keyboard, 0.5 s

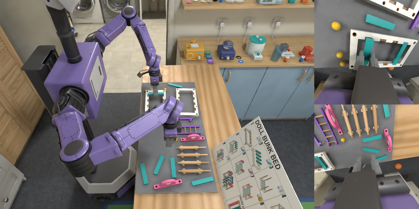R 43 735 482, 0 100 0, 1 0 -100, 27. L -19 855 917, 5 97 -23, 0 -23 -97, 19. Base. Camera 926, -1 72 69, 100 1 0

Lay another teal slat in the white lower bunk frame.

L> a2 f7 s1 j1 x19
